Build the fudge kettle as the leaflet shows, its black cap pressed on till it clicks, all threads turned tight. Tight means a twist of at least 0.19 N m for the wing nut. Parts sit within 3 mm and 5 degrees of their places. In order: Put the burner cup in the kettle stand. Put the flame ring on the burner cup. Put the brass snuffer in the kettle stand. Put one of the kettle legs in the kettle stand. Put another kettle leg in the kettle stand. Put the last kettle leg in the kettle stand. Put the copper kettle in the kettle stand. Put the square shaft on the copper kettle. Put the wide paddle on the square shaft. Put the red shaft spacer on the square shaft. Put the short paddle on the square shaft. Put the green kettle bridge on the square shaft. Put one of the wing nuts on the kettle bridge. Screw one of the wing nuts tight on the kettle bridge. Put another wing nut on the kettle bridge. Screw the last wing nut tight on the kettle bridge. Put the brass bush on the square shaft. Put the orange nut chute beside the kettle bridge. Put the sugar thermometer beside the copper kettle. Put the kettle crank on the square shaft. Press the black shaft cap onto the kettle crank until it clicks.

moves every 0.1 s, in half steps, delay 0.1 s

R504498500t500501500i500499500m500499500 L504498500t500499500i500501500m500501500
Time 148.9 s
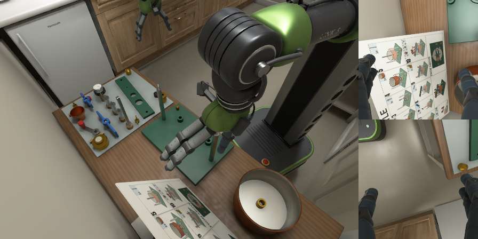C553 R467609450500600500411500454126t500425646i512574647m488574647e533526455 L506592294458588478578548540126t500575645i512426647m488426647e593529339

R496494481497474505500t500509500i500491500m500491500 L518506509502500501500t500491500i500509500m500509500
R480488449494434513500t500512500i500488500m500488500 L541520521502502504500t500488500i500512500m500512500
R490480415492400512500t500511500i500489500m500489500 L574538540504504505500t500489500i500511500m500511500
R519472393496386502500t500510499i500490499m500490499 L603550554505504503500t500489500i500511500m500511500
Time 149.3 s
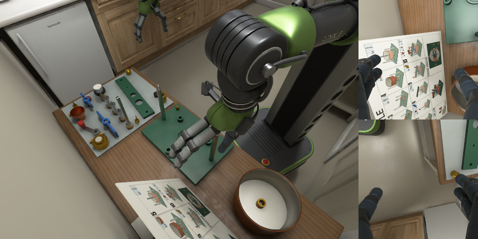C553 R464609445496600497423495436112t500435646i512564647m488564647e535527454 L509594296457588479578548540112t500566646i512436647m488436647e596531340

R545468382500386496500t500511500i500489500m500489500 L623556565506504502500t500489500i500511500m500511500
R554466375504390493500t500511500i500489500m500489500 L631556570506502502500t500489500i500511500m500511500
R551468373504392493500t500512500i500488500m500488500 L633556574506502499500t500489500i500511500m500511500
R543468371502394497500t500511500i500489500m500489500 L634554577507502497500t500489500i500511500m500511500
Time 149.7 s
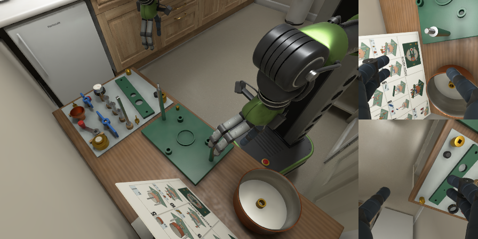C553 R470603425500600495479496402087t500447646i512551647m488551647e544533445 L529603307455588483578548540087t500553646i512448647m488448647e614545349

R537470369501394498500t500505500i500496500m500496500 L634552577507502493500t500489500i500511500m500511500
R533470367500392500500t500514499i500490500m500490500 L635550575508502491500t500489500i500512500m500512500
R532470366499392502500t500503500i500496500m500496500 L633550574508500488500t500489500i500512500m500512500
R530468367496394502500t500505500i500495500m500495500 L634548572506500487500t500488500i500512500m500512500
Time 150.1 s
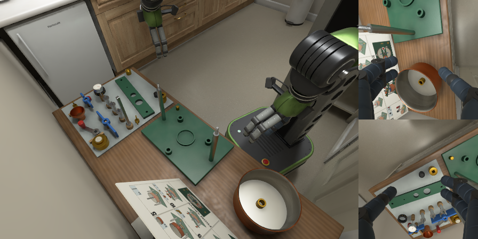C553 R476599402504600498542497409065t500460646i512541647m488541647e552536436 L552612319458590487580543541061t500540646i512462647m488462647e635552360

R529468369495396504500t500499500i500499500m500499500 L634548572507498485500t500488500i500512500m500512500
R529468374497398505500 L636546573506498483500t500486497i500510498m500510498
R526472386498402506500t500499500 L637546571506498483500t500496500i500504500m500504500
R521476404500408507500 L637546571506500480500t500488497i500509498m500509498
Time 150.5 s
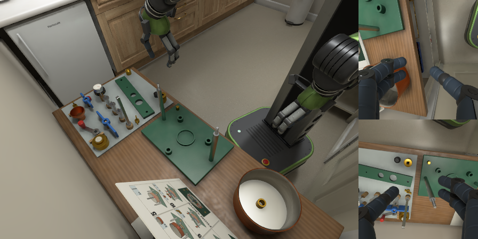C553 R481593379503600499587497450062t500460646i512539647m488539647e558536430 L576621332467594490583534544033t500525645i512475646m488475646e653554370

R514484433500430507500 L637546571507500478500t500502501i500500501m500500501
R508490465500460504500 L635544570507500478500
L638542570508498477500
L638538570508498477500i500498500m500498500
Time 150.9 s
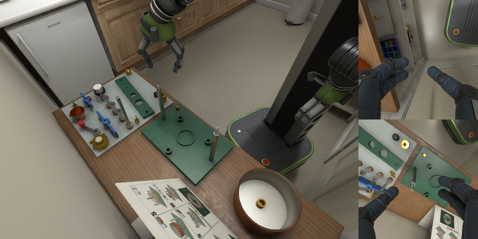C553 R483591368500600501599500486062t500460646i512539647m488539647e561537427 L599629343478597493587522545031t500524645i512476647m488476647e669551378

L637536569507498474500
L635532568507500474500
R501500503 L620526558508500477500
L597518546506500483500
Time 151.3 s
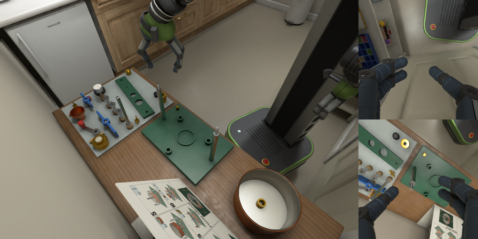C553 R483591368500600500599500487062t500460646i512539647m488539647e561537428 L623635355493600497588507546034t500526645i512475647m488475647e681547385

L562510530505500489500
L532504516
hold
hold
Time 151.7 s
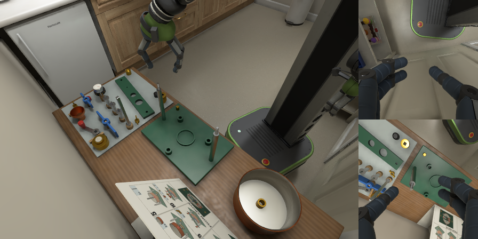C553 R483591368500600500599500487062t500460646i512539647m488539647e561537428 L633637360499600500589501546034t500526646i512475647m488475647e687544388

hold
hold
hold
R503498502 L501500503
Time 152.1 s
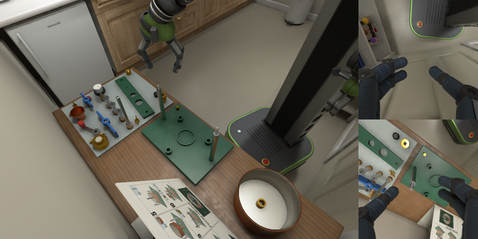C553 R483591368500600500599500486062t500460646i512539647m488539647e561537428 L634637360500600500589500546034t500526646i512475647m488475647e687544388

R504496505 L502500504
hold
hold
hold
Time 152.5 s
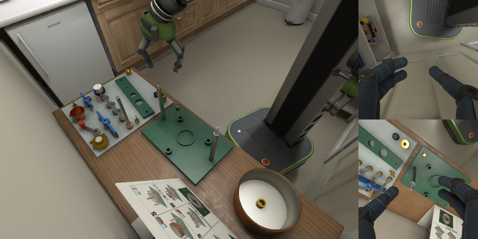C553 R483591368500600500599500487062t500460646i512539647m488539647e561537428 L634637360500600500589500546034t500526646i512475647m488475647e687543388

hold
B502498502
B508492506
B516483512
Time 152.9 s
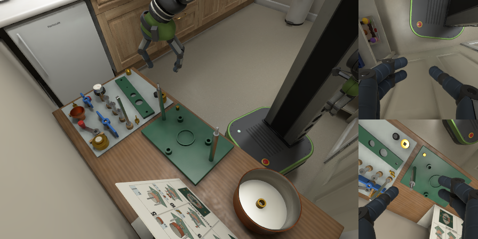C553 R483591368500600500599500487062t500460646i512539647m488539647e561537428 L634637360499600500589500547034t500526646i512475647m488475647e687543388

B524475517
B530468522
B536462527
B541457531
